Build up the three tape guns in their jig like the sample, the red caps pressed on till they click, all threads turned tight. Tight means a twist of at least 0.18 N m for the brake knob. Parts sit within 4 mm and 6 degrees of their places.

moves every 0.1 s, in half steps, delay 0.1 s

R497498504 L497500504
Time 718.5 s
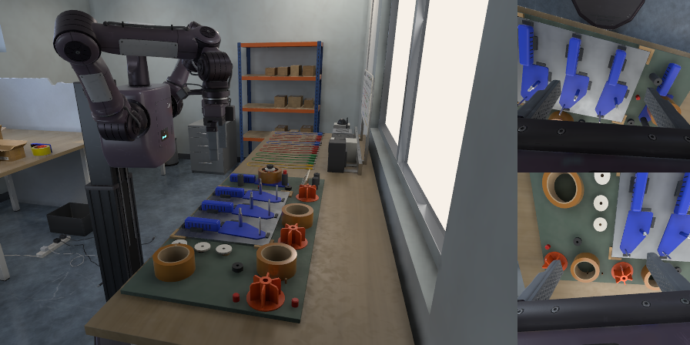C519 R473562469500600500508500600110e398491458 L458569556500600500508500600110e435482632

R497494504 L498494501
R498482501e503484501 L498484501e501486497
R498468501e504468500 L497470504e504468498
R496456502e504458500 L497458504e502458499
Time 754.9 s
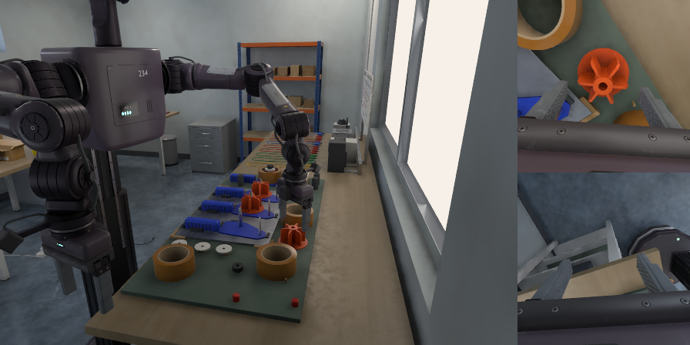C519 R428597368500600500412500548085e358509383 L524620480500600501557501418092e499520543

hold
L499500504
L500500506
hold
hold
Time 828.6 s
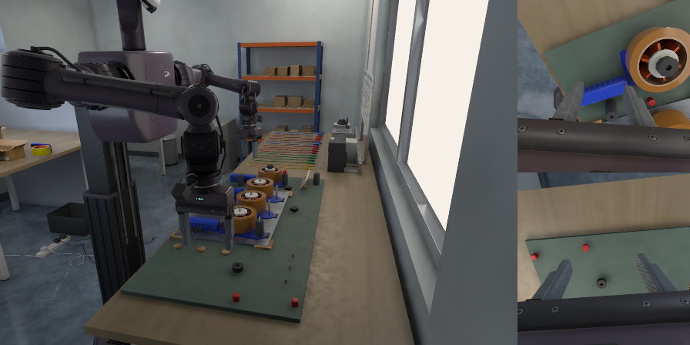C519 R472597411500600500403500523085e401510406 L488608622500600500578500437052e431523664

L491500484500500500490
L483504469
L476510451
L472516437
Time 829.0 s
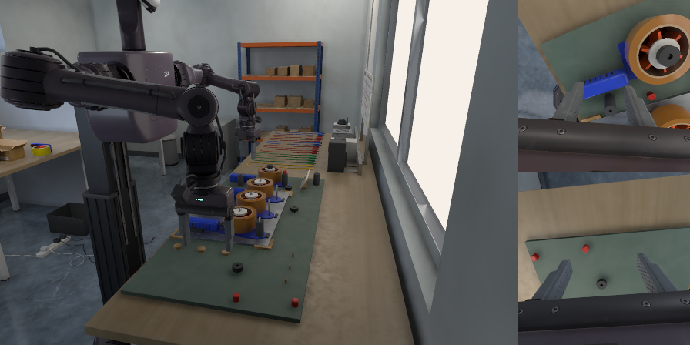C519 R472597410500600500403500523085e401510406 L486609617500600500578500437046e432523663

L470522433
L472528439
L476532455
L483532471
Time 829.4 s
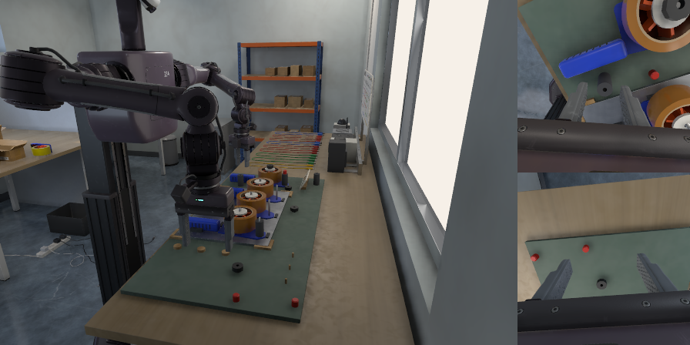C519 R472597410500600500403500523085e401510406 L481614604500600500578500437042e442521661

L491524484
L496516494
hold
hold
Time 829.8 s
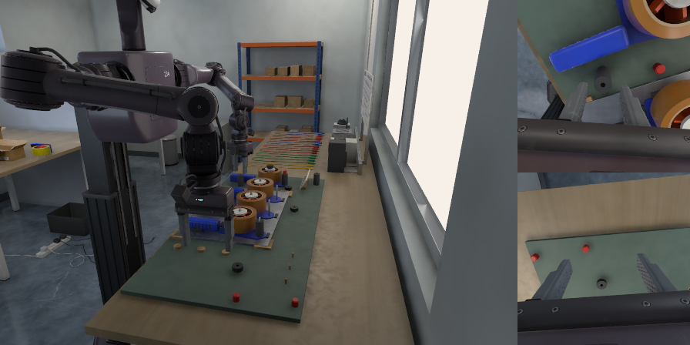C519 R472597410500600500403500523085e400510406 L479620600500600500578500437042e447521659

hold
hold
hold
L498500502
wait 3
L498512502
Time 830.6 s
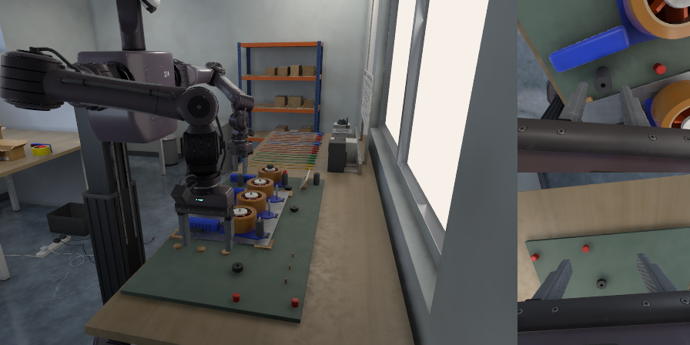C519 R472597410500600500403500523085e400510406 L479620600500600500578500437042e447521659

L498526504
L498532504
L498532502
L498524500
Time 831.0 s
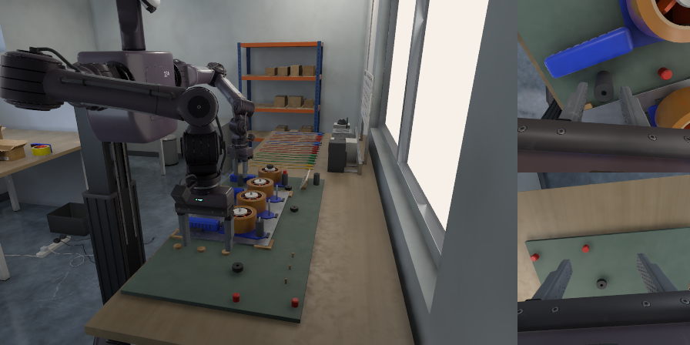C519 R472597410500600500403500523085e400510406 L479625600500600500578500437042e448522659

L498512500
L498504500
hold
hold
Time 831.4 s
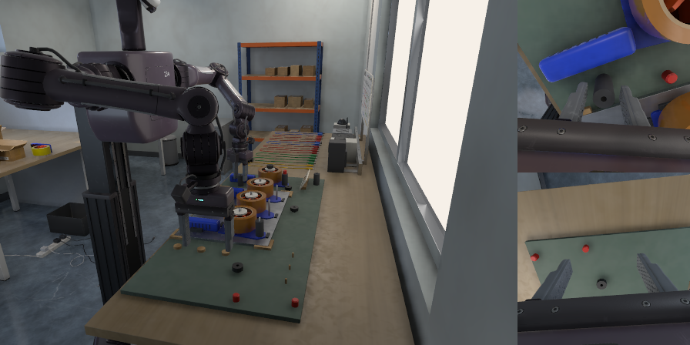C519 R472597410500600500403500523085e400510406 L479628600500600500578500437042e450522658

L498500502500500500460
L498500502500500500460
L498498500500500498460
L498498500
L498500500500500500500
L498500502500500500474
